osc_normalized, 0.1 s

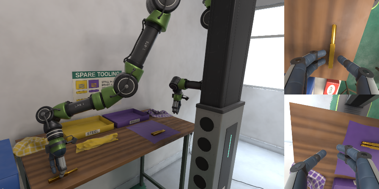R 304 -250 963, 0 0 -100, -26 97 0, 25, tips 0 -21 145, 12 20 146, -12 20 147. L 252 609 873, 0 0 -100, -100 -8 0, 28, tips 0 23 145, 12 -22 146, -12 -22 147. Base. Camera -430 777 1344, 73 -66 -21, -66 -75 4

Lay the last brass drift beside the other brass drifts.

[0.000, 0.000, 0.000, 0.000, 0.000, 0.000, 0.61, 0.000, 0.000, 0.000, 0.000, 0.000, 0.000, 0.000, 0.000, 0.000, -0.001, -0.001, -0.015, 0.000, 0.000, 0.000, 0.56, 0.000, 0.000, 0.000, 0.000, 0.000, 0.000, 0.000, 0.000, 0.000, 0.000, 0.000, 0.000]
